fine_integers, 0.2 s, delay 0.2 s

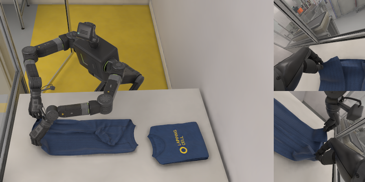R 607 68 910, 2 1 -100, 71 70 3, 0, tips 14 41 124, 21 51 126, 6 49 125, -13 47 122, -28 49 109. L 732 199 910, 10 -1 -99, -99 8 -10, 0, tips 14 -39 126, 21 -54 127, 1 -53 127, -13 -47 122, -28 -49 109. Base. Camera 1119 1140 2465, -53 -37 -76, -64 76 8
60674,6841,91004,12071,28845,335,0,1408,4147,12418,2054,5089,12580,576,4937,12487,-1300,4743,12192,-2795,4906,10872,73153,19941,91006,-20772,22604,-1148,0,1395,-3868,12550,2105,-5365,12657,97,-5265,12660,-1260,-4721,12172,-2803,-4910,10923,0,0,0

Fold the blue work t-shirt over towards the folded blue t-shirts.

56947,10742,96263,11373,29078,806,0,1904,7403,10682,1906,3169,11652,527,4045,12050,-1298,4790,12189,-2788,4955,10920,69557,23767,96377,-20195,22465,-1975,0,1944,-7745,10576,1903,-3104,11636,455,-4052,12019,-1260,-4713,12170,-2789,-4985,10921,2,0,-4
